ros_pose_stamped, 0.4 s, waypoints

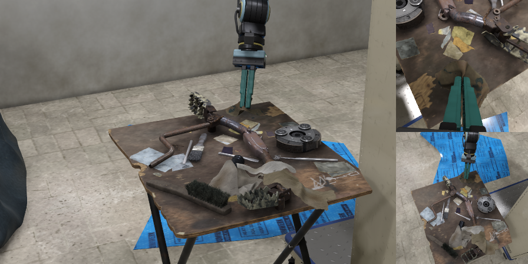R 523 -258 24, 30 43 -85, 83 -56 1, 3. Camera 1113 1072 638, -29 -85 -43, -94 34 -4
pose: {position: {x: 0.5227, y: -0.2582, z: 0.0239}, orientation: {x: -0.851, y: -0.449, z: -0.243, w: 0.125}}
gripper: {position: 0.0028}

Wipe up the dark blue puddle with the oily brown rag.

pose: {position: {x: 0.5220, y: -0.2465, z: 0.0808}, orientation: {x: -0.852, y: -0.447, z: -0.244, w: 0.124}}
gripper: {position: 0.0055}
